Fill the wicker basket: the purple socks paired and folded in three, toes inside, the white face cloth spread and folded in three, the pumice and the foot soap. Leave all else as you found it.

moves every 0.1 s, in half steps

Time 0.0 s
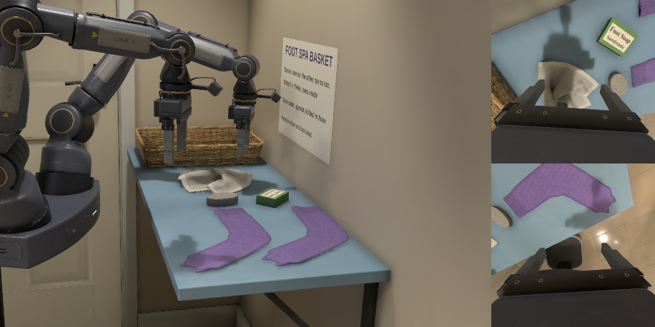C515 R464587576500600500488500401110e391515550 L502606679500600500488500401110e428526694

R498498499 L498498499
B502497504
B506488513
B513476526
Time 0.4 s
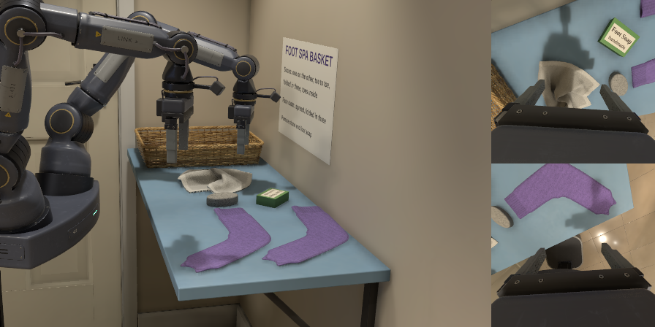C515 R466587576500600500490500400110e393515549 L502606680500600500490500400110e428526693

B519464538
B525455548
R498500499 B530447557
B533443562
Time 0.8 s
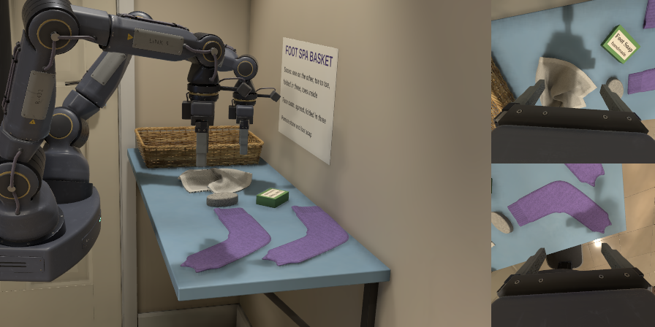C515 R482587572500600500505500400110e411515536 L502606679500600500504500400110e427526684

B533443562
B532445560
B529448557
B525454550
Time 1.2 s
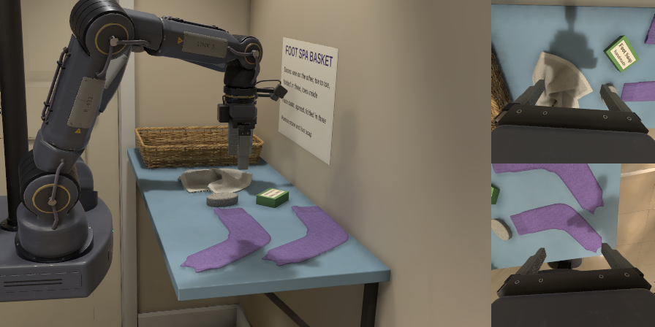C515 R500587570500600500521500402110e437515523 L503606679500600500521500402110e428526671

B520464540
B514475527
B507487514
hold
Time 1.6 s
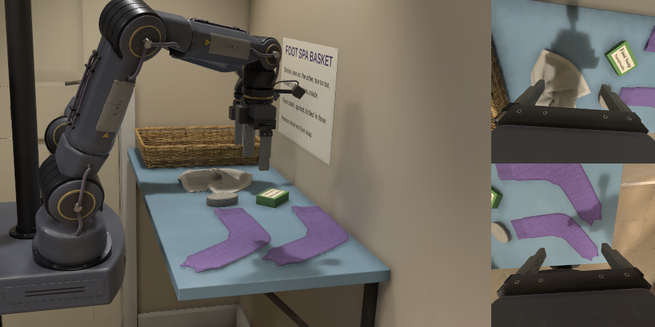C515 R508587570499600500528500404110e450515518 L503606679500600500528500404110e428526665

hold
hold
hold
hold
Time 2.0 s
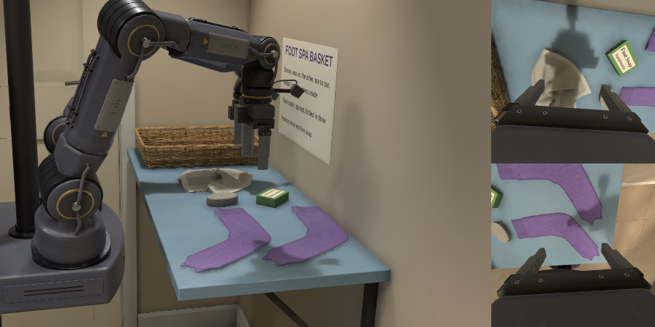C515 R507587570500600500528500404110e450515518 L502606679500600500527500404110e428526665

hold
hold
L488508473500496500494
L478520445500492500485
L467530414500490500500
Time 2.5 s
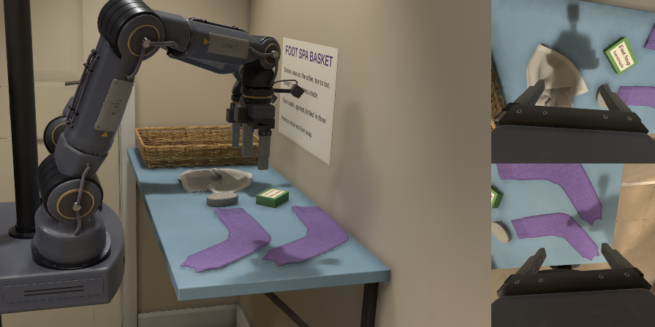C515 R507587570500600500528500404110e450515518 L501608674500600500530500405110e427524663

L460538395500486500475
L456542383500484500500
L457542385500484500487
L464534402500488500500
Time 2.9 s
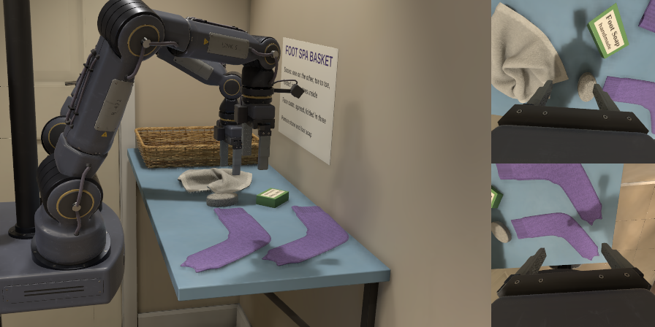C515 R507587570500600500528500404110e450515518 L493617652500600500540500408080e424520657

L472526426500490500500
L483514461
L492506485
hold
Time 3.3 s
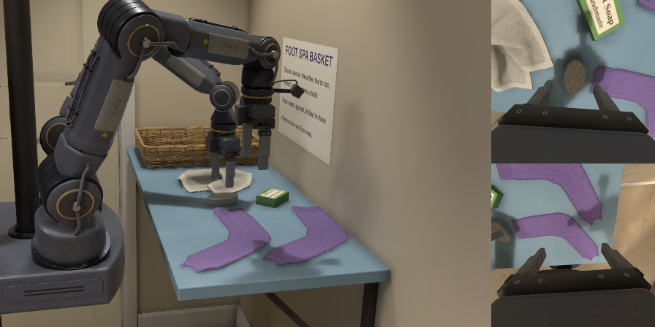C515 R507587570500600500528500404110e451515518 L489621642500600501544501410080e425519654

hold
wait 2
L498496499
hold
hold
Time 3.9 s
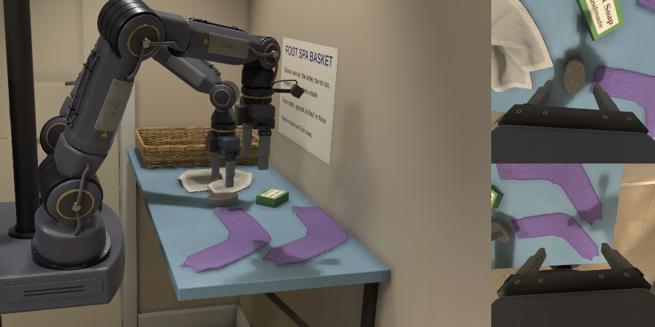C515 R507587570500600500528500404110e450515518 L489620642500600500544500410080e424519654

hold
L499518497
L501536496
L501546498
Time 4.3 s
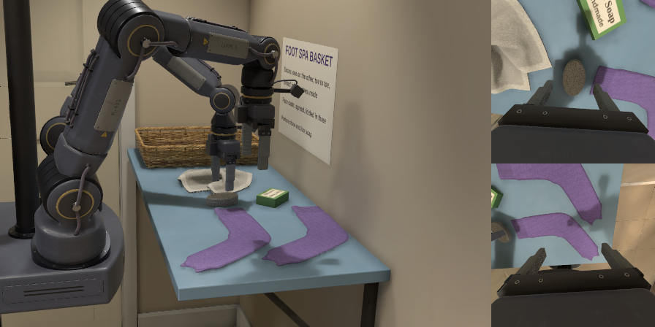C515 R507587570500600500528500404110e450515518 L489624642500600500544500410080e427520654

L501544498
L498542499
L498536499
L498522499
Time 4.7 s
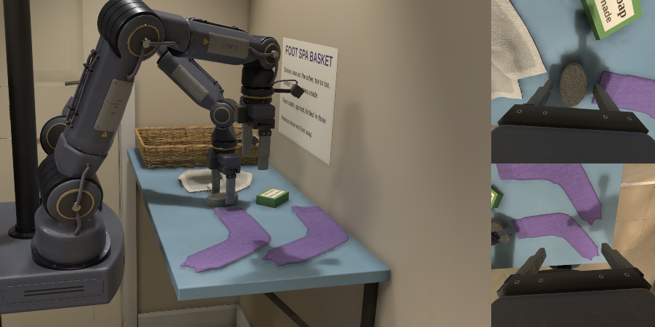C515 R507587570500600500528500404110e450515518 L489633641500600500544500410080e432522653

hold
hold
L497498501500500500496
hold
L498498499
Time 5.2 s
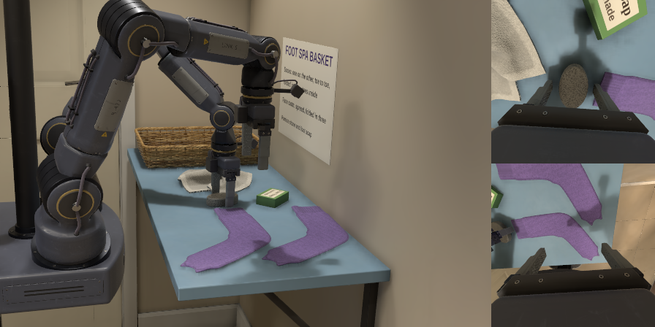C515 R507587570500600500528500404110e450515518 L489634642500600500544500410080e432523653

hold
L498498499500500500496
hold
L498498499500500500496
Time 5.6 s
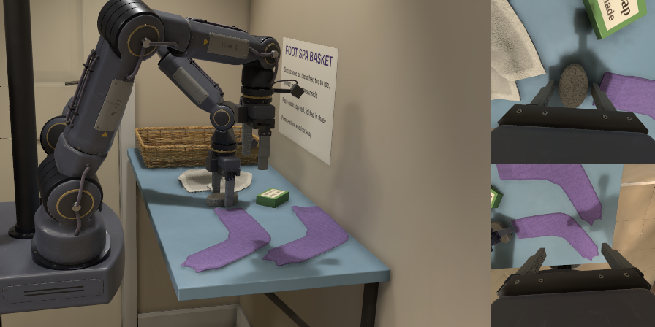C515 R507587570500600500528500404110e450515518 L489634641500600500544500410072e432523653

hold
L498500499501500498496
hold
L498498499500500500496
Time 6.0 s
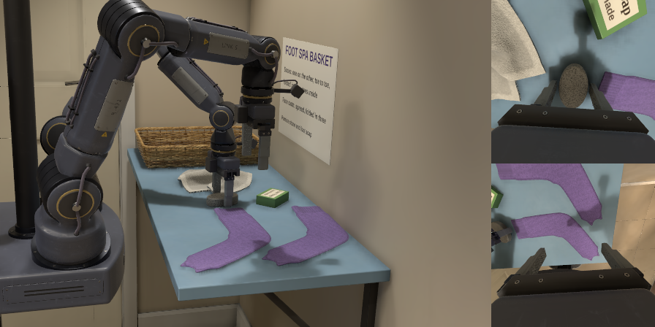C515 R507587570500600500528500404110e450515518 L489634641500600500544500410064e432523653

L500498500
L500498500500500500496
hold
L498498499500500500496
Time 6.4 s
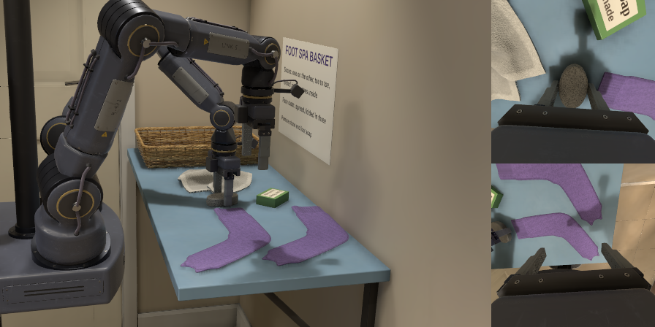C515 R507587570500600500528500404110e450515518 L489634641500600500544500410056e432523653

hold
L498500499500500500496
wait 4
L498474499
L495450496
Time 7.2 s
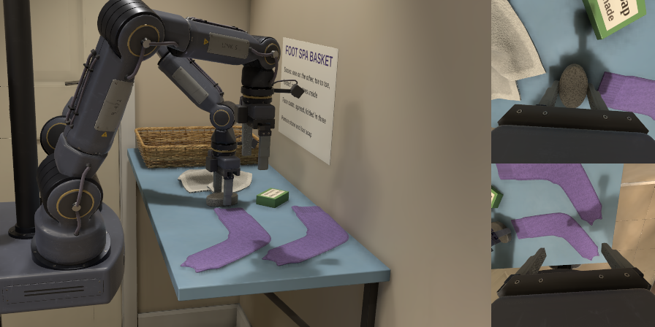C515 R508587570500600500528500404110e450515518 L489633641500600500544501410053e431522653

L476436477
L453446456
L433468434
L422488422
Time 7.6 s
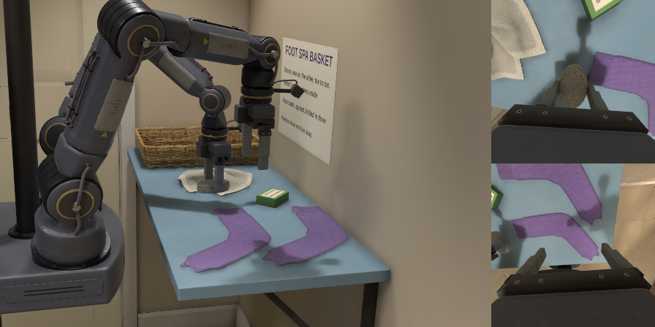C515 R507587570500600500528500404110e450515518 L481622634500600500544500410053e421517651

L423504425
L434514437
L455528458
L474542475498500499519
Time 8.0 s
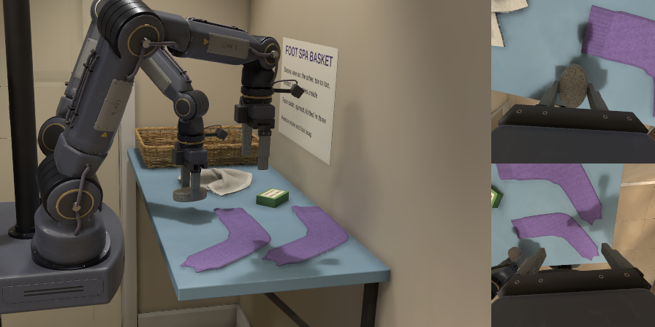C515 R507587570500600500528500404110e451515518 L468625620500600501544501410053e417514647

L490548491
L496544499
L497528501
hold
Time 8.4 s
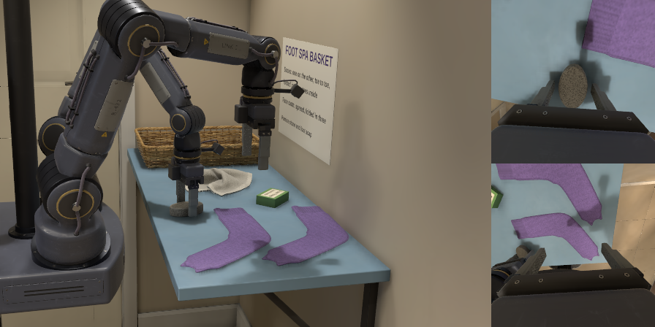C515 R508587570500600500528500404110e451515518 L467634619500600500544500410072e423516645

L498500499500500500500
hold
hold
hold
L500472500
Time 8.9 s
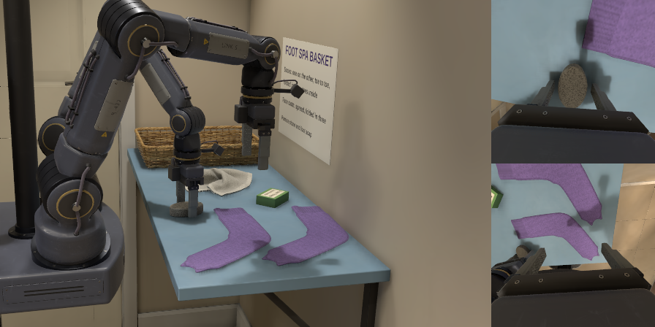C515 R507587570500600500528500404110e451515518 L467634619500600500544500410072e423516645

R498500499500502500495 L502446501500500500497
R499506496500508500500 L518430504501502496500
R503516490500516500483 L539434509502504494500
R509530484501530498500 L573454515503506490500
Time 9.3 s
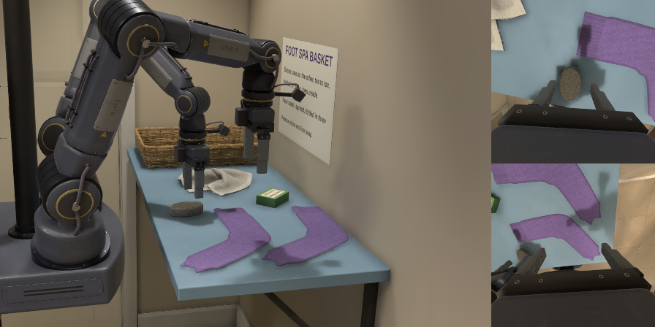C515 R508589569500600500520500402108e451515518 L473621620503600501542499409069e416514648

R513540479503540499471 L596480521502508488486
R514544475503546499500 L610494523502510486500
R515544473503546499483 L612494524503510484493
R512544475503546499500 L610492523505510485500
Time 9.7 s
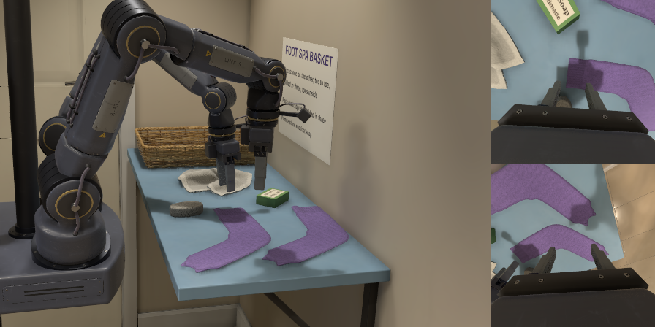C515 R511599564501600502488502401069e452516517 L495619625512599502536497407049e425517647

R512544475503546499489 L612492526505510485493
R512546475502548501500 L612494524503512484500
R514544475500546500488 L610492523503512484493
R514546475501546498500 L612492524503510484500
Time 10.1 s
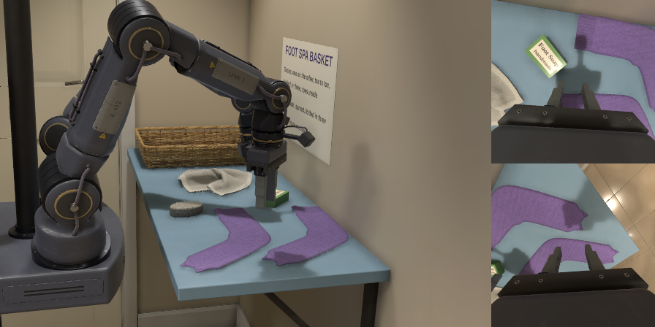C515 R515608559501600502456502410046e454517518 L519617630522597503528497404035e437524646

R514544475503546499489 L608494522503510484494
R512556476503544499500 L606506522503510484500e557550506
R511566480503540499500 L597520519503508484500e557556506
R506570487501526498500 L561542513501506490500e546546502
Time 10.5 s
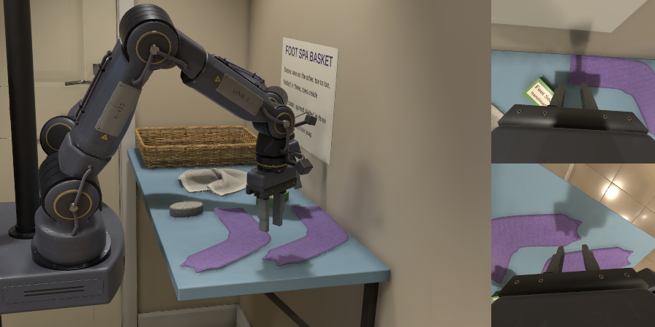C515 R517621554503600503432504427035e458519519 L540620635532595503522496402029e448533647

R500564494 L524550504e530530499
R498538499 L502536501e515514499
R498512499 Le504506499
hold
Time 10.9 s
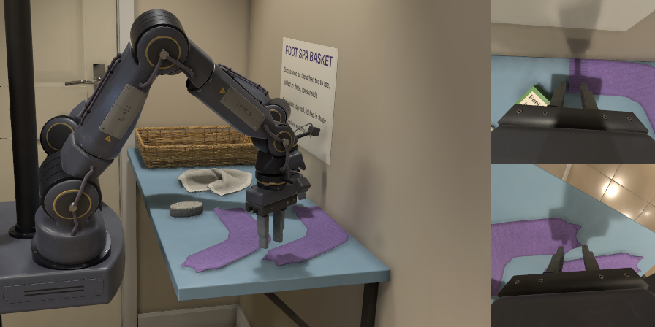C515 R517628554503600503430504429035e462521521 L541626635533594503521496402029e452537647

hold
hold
hold
R497498501
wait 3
R497516501 L500520500
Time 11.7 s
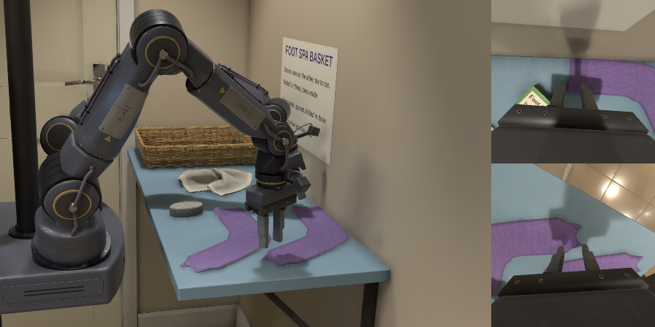C515 R517627554503600503430504428035e462521521 L541626635533594503521496402029e452537647

R496536501 L500538500
R497544501500502500500 L499544502
R497536501 L497534501501500498500
R497518501 L498518499
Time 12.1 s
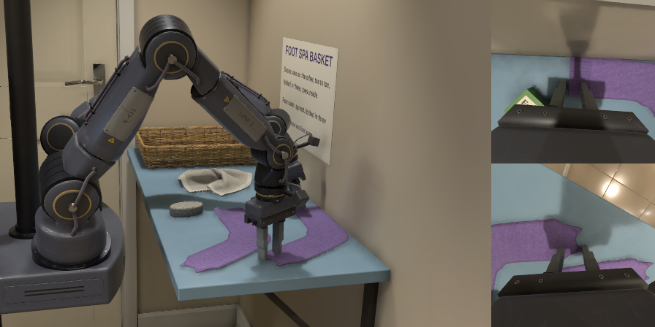C515 R517635554503600503430504429035e466523523 L541634635533594503521496402029e454540646

L498506499
R498504499
hold
R498502499500500500490 L498504499500500500493
R499502502500500500490 L499502497
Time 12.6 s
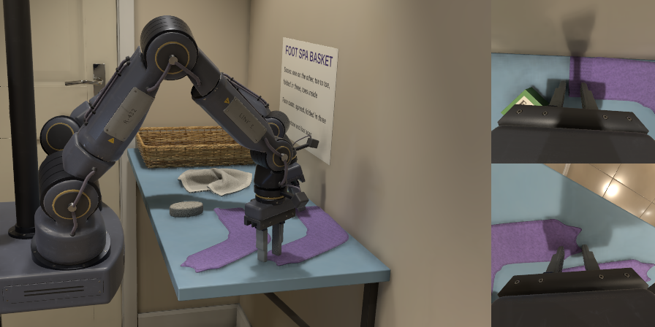C515 R517635554503600503430504429035e466523523 L541635635534594503521496402029e455540646

R503502505500500500490 L500502494501500503486
R506502508 L501502492
R506502508500500500490 L499502491500500500483
R506502508500500500490 L497502495
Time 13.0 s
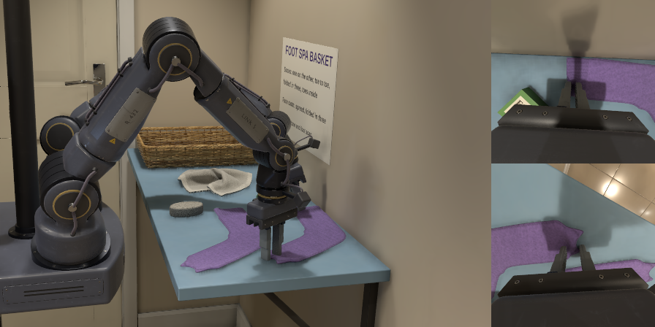C515 R518635555502600502429503429025e467524524 L542634633534594503521496402008e455541645

R506502508501500498490 L498502493500500500495
R506500508501500498490 L499502491
R506500508 L498502493
R503500505500498500493
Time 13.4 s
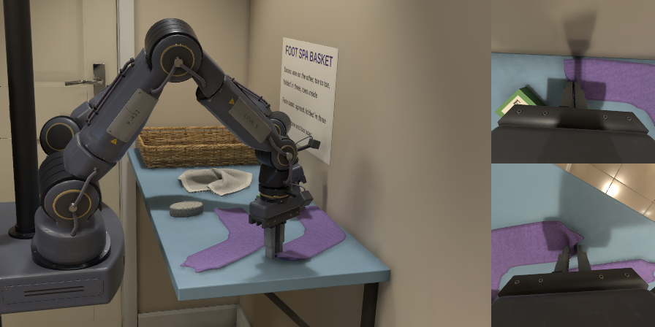C515 R520635557503600502430504429008e468524524 L542634632533594503521496402003e455541644

R499500504500498500493
R497502501500500500495 L499502497
hold
hold
hold
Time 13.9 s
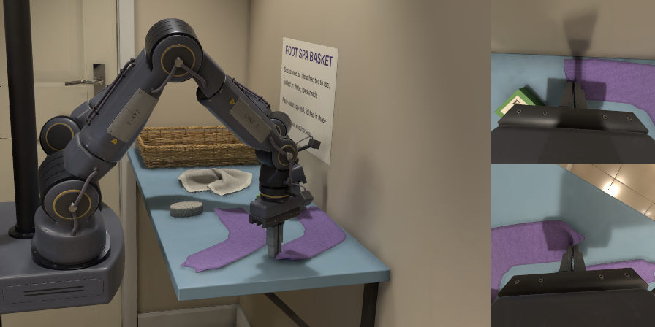C515 R520635557503600502430504429002e468524525 L542634632533594503521496402003e455541644

R488478498 L487480496
R477454495 L475456494
R467432491 L465430491
R459426489 L457424490497500503500
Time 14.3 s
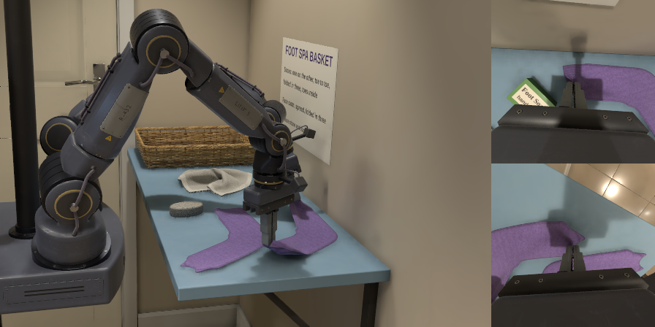C515 R515626555503600503430504429002e462521522 L537625631533594503521496402003e450535645

R449432483503496499500 L441432487491500508500
R438446478505494497500 L424448482486498512500
R430468471506492496500 L408472479479496519500
R424486467506492494500 L401488474474494521500
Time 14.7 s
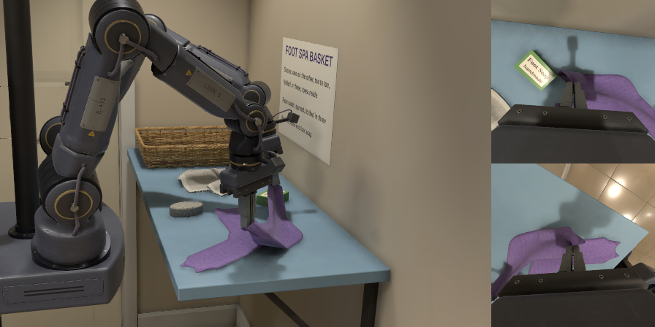C515 R503617551506600506433509426002e446514514 L521616627524597493524487404003e440526649

R423498467508492494500 L399500476472494522500
R424504469508492494500 L400504476472496522500
R430514475506492496500 L411516482475496519500
R438526484503494497500 L423528490481496515500
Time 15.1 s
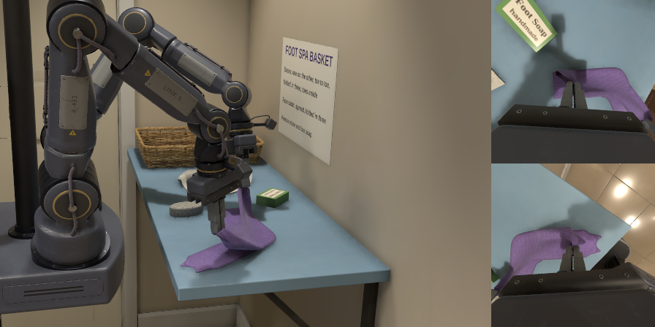C515 R488619545509599512438515423002e431512506 L502618622512596476530474408003e431523656

R446540493503496499500 L438542497
R454548500 L449548502
R463548503 L461548502499500502500
R472542503500500500512 L472542503499500502511
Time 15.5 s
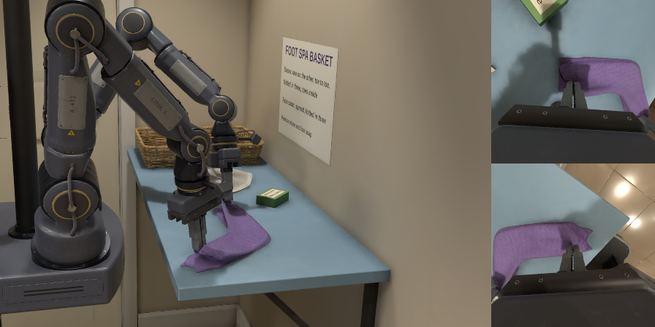C515 R479628545510599513439516423002e430512506 L493628622509596473531472409003e429523659

R480536504 L480538504
R484534503 L484534503e511512512
R491520501 L491520501
L496506501
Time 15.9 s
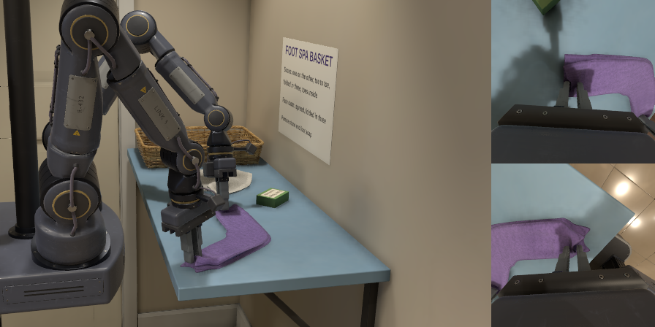C515 R477634545509599512439516423014e435513508 L491633623509596473531472409014e431525661

hold
hold
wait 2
R488494486 L495494509
R476486471 L492486518
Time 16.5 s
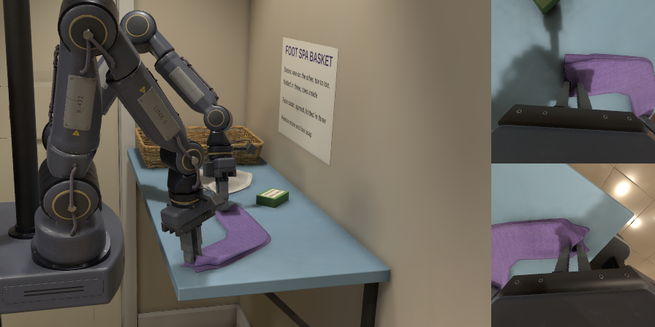C515 R477633544510599513439516423014e434513507 L490633624509596473531472409014e430525661

R474464471 L491462522
R481448479500500500507 L491442527501500498506
R497456491 L484438562504500499500
R509480499500500500515 L474444601508500502513
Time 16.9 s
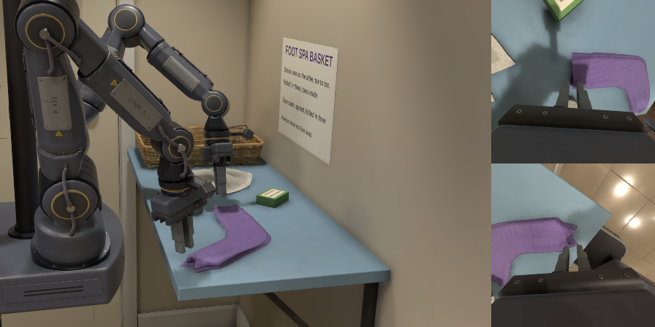C515 R473625539510599513439516423014e419513503 L488623631509596474531473409014e421521663

R516496503 L470452627509500505500
R518502504500500500515 L467454634510500503511
R516502503 L464454638510500503500
R516502503500500500505 L465454634510500503504
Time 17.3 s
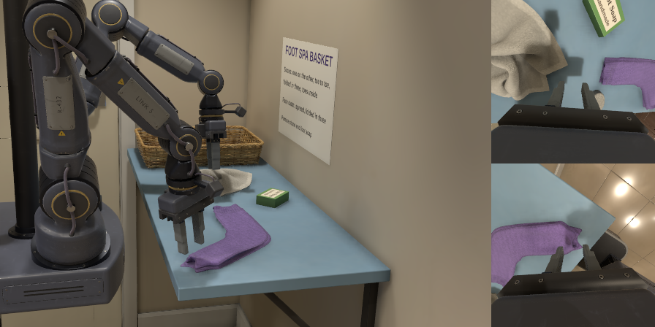C515 R477625540510599513439516423037e423512504 L482614658507598480531479407033e409518666

R514502502 L471462615509500505500
R512502502 L478472587508500502500
L487484548
hold
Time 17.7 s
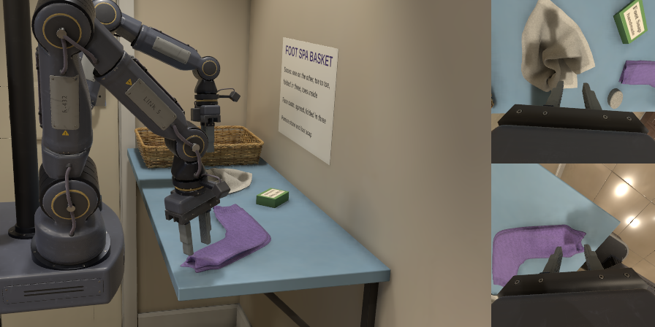C515 R479626541510599513439516423042e426512505 L477608676506599485532484407037e405518667

R498500499
hold
hold
hold
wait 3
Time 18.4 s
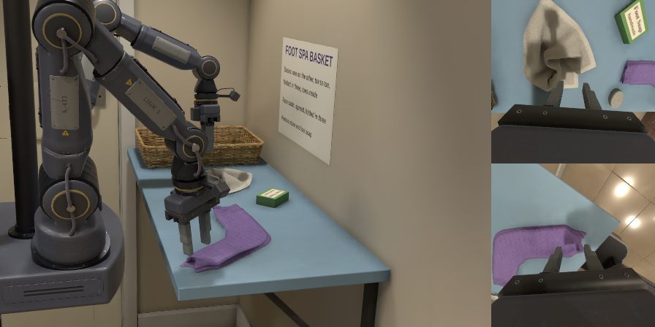C515 R479626541510599513439516423042e426512505 L477608677505599485532484407037e405518667

R498522499
R497542501
R496550501
R498538499500500500489
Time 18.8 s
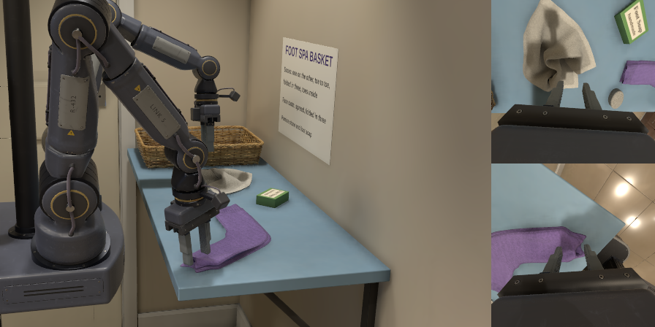C515 R479632541510599513439516423042e433513507 L477608677505599485532484407037e405518667

R501520503
R504506506499500497479
R506502508501500498500
R508502513503500499490
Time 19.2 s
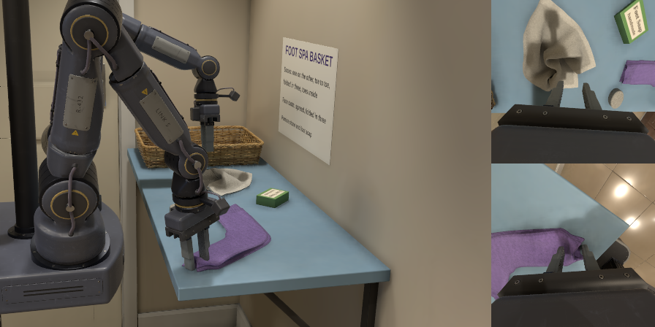C515 R480635542510599512439516422027e437513508 L477608676505599485532484406037e405518667

R507500511502500501490
R507500511501500498490
R506498508501500498490
R504498508500500500490
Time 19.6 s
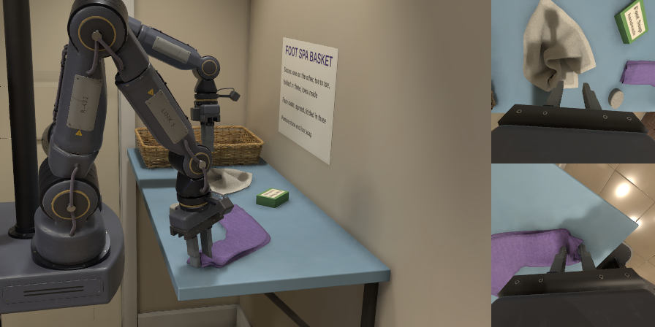C515 R482635544510599512439516423020e439513509 L477608677505599485532484407037e405518667

R503500505500500500490
R501500503500500500494
R500498500500500500494
hold
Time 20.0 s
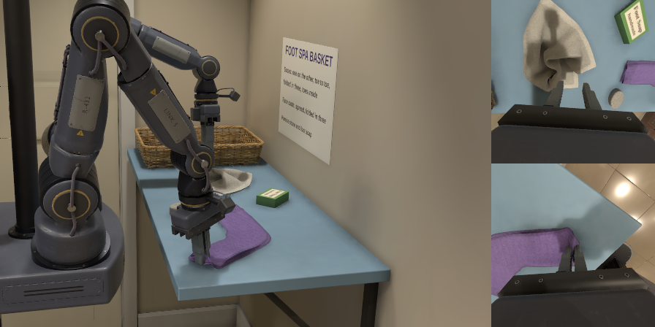C515 R482635545510599512439515423005e440513510 L477608677505599485532484407037e405518667

hold
hold
R498500499501500498490
hold
R498500499500500500500
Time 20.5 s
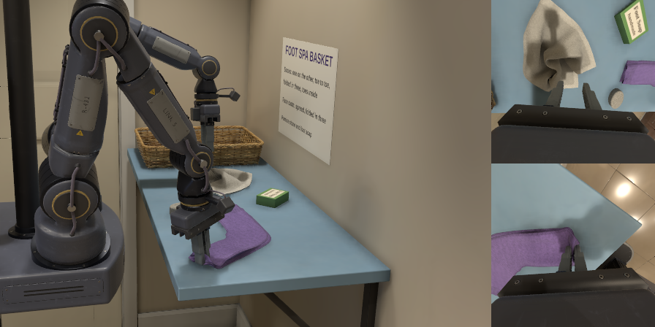C515 R482635545510599513439516423005e439513510 L477608676505599485532484407037e405518667

hold
hold
R499500497
R500498500497498501500
R510484514488496505500
